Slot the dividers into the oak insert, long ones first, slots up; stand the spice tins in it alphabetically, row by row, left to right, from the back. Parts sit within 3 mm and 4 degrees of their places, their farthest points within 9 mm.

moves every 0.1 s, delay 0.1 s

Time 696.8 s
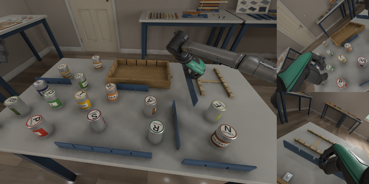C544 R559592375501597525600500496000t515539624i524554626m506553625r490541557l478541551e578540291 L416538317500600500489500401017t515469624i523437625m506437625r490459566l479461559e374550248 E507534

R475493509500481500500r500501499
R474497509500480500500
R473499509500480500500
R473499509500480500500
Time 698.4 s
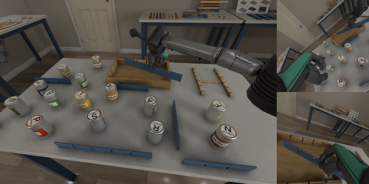C544 R512590390478597510543500590000t515539624i524554625m506553625r490542556l478542551e565540294 L416538317500600500489500401017t515469624i523437625m506437625r490459566l479461559e374550248 E507534

R474499509501481501500
R475499509501481501500
R479500507500484500500
R484500505500489500500
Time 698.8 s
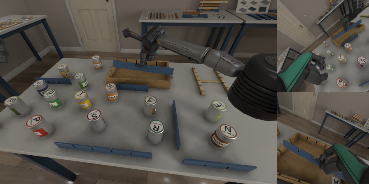C544 R501589394476597504517500599000t515539624i524554625m506553625r490542556l478542551e555541295 L416538317500600500489500401017t515469624i523437625m506437625r490459566l479461559e374550248 E507534

R492500503500494500500
hold
R500499500
hold
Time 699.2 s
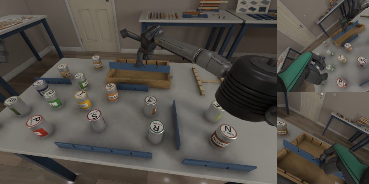C544 R499589394476597502512500599000t515539624i524554625m506553625r490542556l478542551e552542295 L416538317500600500489500401017t515469624i523437625m506437625r490459566l479461559e374550248 E507534

R500499500501500500500
hold
R500500500501500500500
R500501499503500499500
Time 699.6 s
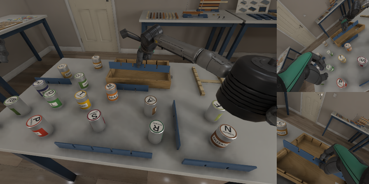C544 R499589395476597504512499599000t515539624i524554625m506553625r490542556l478542551e552542295 L416538317500600500489500401017t515469624i523437625m506437625r490459566l479461559e374550248 E507534

R500502499505500498500
R501502499506500498500
R500501499505499499500
R500500499503499499500
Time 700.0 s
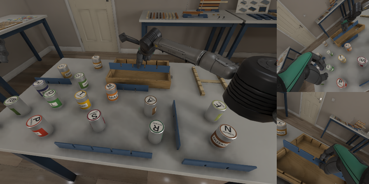C544 R499590394478597511511492599000t515539624i524554625m506553625r490542556l478542551e557542295 L416538317500600500489500401017t515469624i523437625m506437625r490459566l479461559e374550248 E507534

hold
hold
hold
R501505500499500500500
R502510500
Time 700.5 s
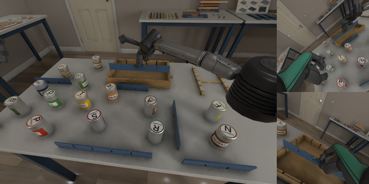C544 R499591394479597511510491599000t515539624i524554625m506553625r490542556l478542551e557542295 L416538317500600500489500401017t515469624i523437625m506437625r490459566l479461559e374550248 E507534

R499510500499500499500
R497506500
R498504499
R500504500
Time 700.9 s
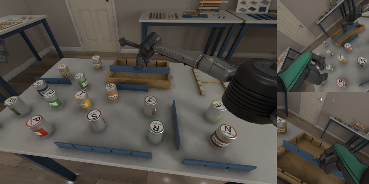C544 R499594395480597510510492599000t515539624i524554625m506553625r490542556l478542551e556544295 L416538317500600500489500401017t515469624i523437625m506437625r490459566l479461559e374550248 E507534

R501503500
hold
hold
Rt501517493i498492497m500491495r499501499
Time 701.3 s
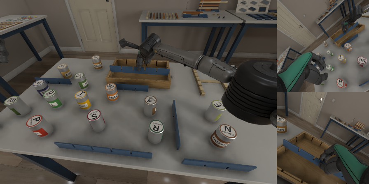C544 R499595394480597510510492599000t515539624i523554625m506553625r490542556l478542551e556544295 L416538317500600500489500401017t515469624i523437625m506437625r490459566l479461559e374550248 E507534

Rt501521491i498490496m500490494
R501502500t502525489i497488495m499487493
R502503500501500499500t502526488i497487495m498487493
R502505500501500498500
R502508500t503526488m500487492
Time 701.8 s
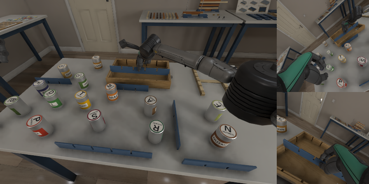C544 R499595394481597511510491599000t515540624i523554626m503553625r490543556l478542551e556544295 L416538317500600500489500401017t515469624i523437625m506437625r490459566l479461559e374550248 E507534

R500508500
R498508500
R498509500
R500511500
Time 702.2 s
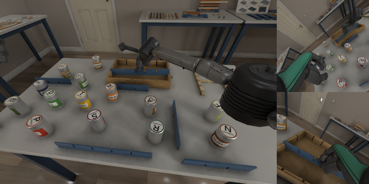C544 R499598394481598511510491599000t514539624i522554626m501553624r490543556l478542551e555546295 L416538317500600500489500401017t515469624i523437625m506437625r490459566l479461559e374550248 E507534

R502511500
R503510500
R503510500t502526488i498487494m504486492
R502509500
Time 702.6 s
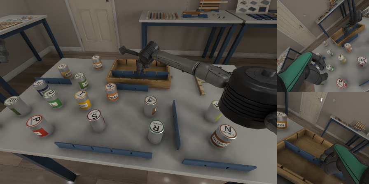C544 R499602394481597511510491599000t514539624i523554625m502553625r490543556l478542551e555547295 L416538317500600500489500401017t515469624i523437625m506437625r490459566l479461559e374550248 E507534

R502508500
Rm501487493
hold
hold
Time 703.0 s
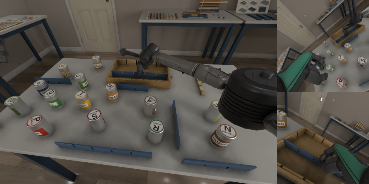C544 R499603395481597511510490599000t515540624i523554625m502553625r490543556l478542551e555548295 L416538317500600500489500401017t515469624i523437625m506437625r490459566l479461559e374550248 E507534

Rt500513495i499493497m503492496
R502503500t501500500i501500500m502499500
Rt500499500i500501500m501501500
Rt500499500i499501500m500502500
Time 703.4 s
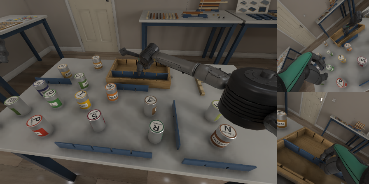C544 R499603394481598511510491599002t515538624i524555626m503554625r490543556l478542551e555548295 L416538317500600500489500401017t515469624i523437625m506437625r490459566l479461559e374550248 E507534

Rt500499500i499502500
Rt500498500i500503500m500503500
R500499500t500494500i500507500m500506500r500499504l501498502
R500498500t500494500i501506500m501506500l500499503
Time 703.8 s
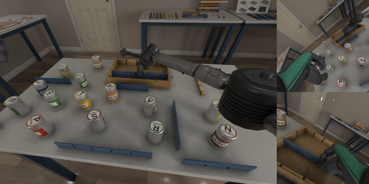C544 R500603394481598511510491599009t515535624i523559625m503558625r490542557l478541552e555548294 L416538317500600500489500401017t515469624i523437625m506437625r490459566l479461559e374550248 E507534

R499493500t500496500m502505500r500498507l501498506
R499485499m502502500
R497479491r500501503l500500502
R495478481499500499500m501500500r500500502l500500502
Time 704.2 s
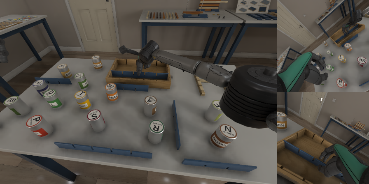C544 R499598393481598511510491599017t515531624i524563625m505562625r490541563l478539557e557545295 L416538317500600500489500401017t515469624i523437625m506437625r490459566l479461559e374550248 E507534

R490485466499500498500r500500502e525493499
R485493453499501498500r500499502
R483498447498501497500l501500501
R483499446498500497500
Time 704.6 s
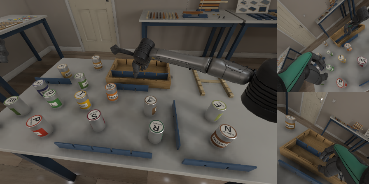C544 R493594375484598510511492599017t515531624i524563625m506562625r490540565l478539559e567542294 L416538317500600499489500401017t515469624i523437625m506437625r490459566l479461559e374550248 E507534

R482499446498500497500r500500501
R482500445498500497500
R482500445497500497500
R482500445497500497500
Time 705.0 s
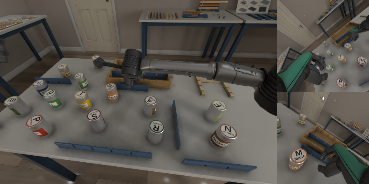C544 R487594352488599508511494599017t515531624i524563625m506562625r490540566l479539559e570540293 L416538317500600499489500401017t515469624i523437625m506437625r490459566l479461559e374550248 E507534

R482500445498500497500
R482500445498500497500
R482500445497500497500
R482501445497501497500
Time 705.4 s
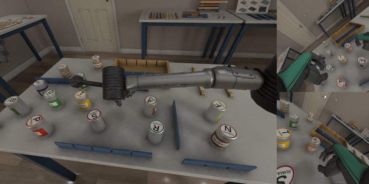C544 R479594329492600505511496599017t515531624i524563625m506562625r490540566l479539559e566539294 L416538317500600499489500401017t515469624i523437625m506437625r490459566l479461559e374550248 E507534

R482501445497501497500e476503502
R482500445498500496500e472504502
R482500446498500497500
R483501450498500497500
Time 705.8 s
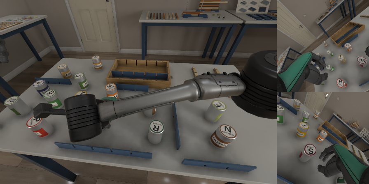C544 R472594306497600503512497599017t515531624i524563625m506562625r490540566l479539559e555540295 L416538317500600499489499401017t515469624i523437625m506437625r490459566l479461559e374550248 E507534

R487500460498500498500
R491500472498500498500
R496500485
hold
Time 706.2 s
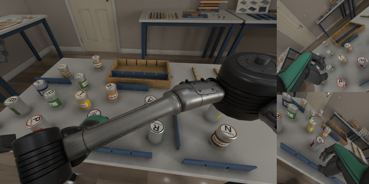C544 R468595293500600501512499599017t515531624i524563625m506562625r490540566l479539559e547540295 L416538317500600500489500401017t515469624i523437625m506437625r490459566l479461559e374550248 E507534

R500500500
hold
R500500500
R501505499
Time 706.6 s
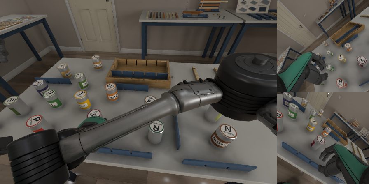C544 R468595293500600501512499599017t515531624i524563625m506562625r490540566l479539559e546540294 L416538317500600500489500401017t515469624i523437625m506437625r490459566l479461559e374550248 E507534

R502512499e502509500
R502517500e503518499
R502519500e503523498
R501517500e502521498
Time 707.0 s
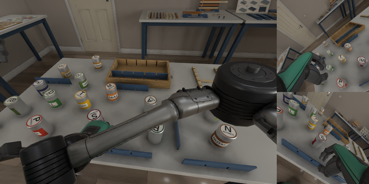C544 R469601293500600501512499599017t515531624i524563625m506562625r490540566l479539559e547547294 L416538317500600500489500401017t515469624i523437625m506437625r490459566l479461559e374550248 E507534

R501513499e501516498
R500507499e501509498
hold
hold
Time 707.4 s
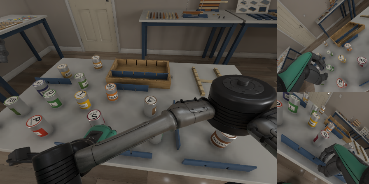C544 R469605292500600501511499599017t515531624i524563625m506562625r490540566l479539559e548551293 L416538317500600500489500401017t515469624i523437625m506437625r490459566l479461559e374550248 E507534

hold
Rt500502500i500497500m500498500
Rt500504500i500495500m500496500
R500500500i500494500m500496500
Rt500504500i500494500m500495500
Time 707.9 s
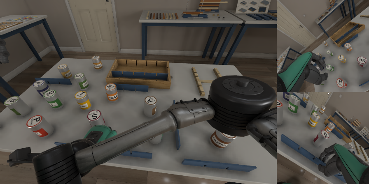C544 R469605292500600501511499599010t515534624i524559626m506559625r490540566l479539559e548551293 L416539317500600500489500401017t515469624i523437625m506437625r490459566l479461559e374550248 E507534

Rt500503500i500494500m500495500
Rt500503500i500494500m500495500
Rt500504500m500495500
Rt500501500i499498499m500500499
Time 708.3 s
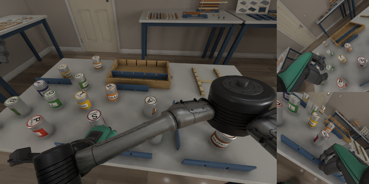C544 R469605293500600501512499599003t515536625i524553626m506554625r490540566l479539559e548551293 L416539317500600500489500401017t515469624i523437625m506437625r490459566l479461559e374550248 E507534

Rt500506498i499496498m500499499r500500499l500500499
Rt501509497i499495498m500498498r500500497l500500497
Rl501500497
Rm500496498r500500497
